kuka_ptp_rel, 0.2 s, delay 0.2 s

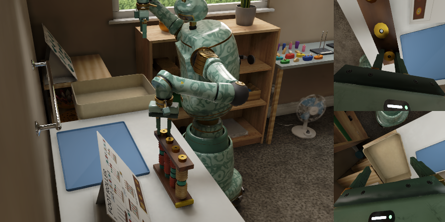R joints 143 31 -82 110 -94 129 -140, 352 -101 411, 1 0 -100, -1 100 0, 110. L joints 115 103 -90 109 137 -128 -54, 340 551 198, 0 0 -100, 96 -28 0, 28. Torso joints 234. Base. Camera 522 1743 933, -14 -87 -47, -99 16 1

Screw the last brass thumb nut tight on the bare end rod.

R: PTP_REL {A1 -0.27, A2 0.01, A3 0.00, A4 0.16, A5 -0.06, A6 -0.18, A7 0.18}
L: PTP_REL {A1 3.27, A2 0.04, A3 -2.95, A4 -0.08, A5 0.03, A6 -0.88, A7 -22.24}
L: GRIP(0.0)
SET_torso({t1 1.4})
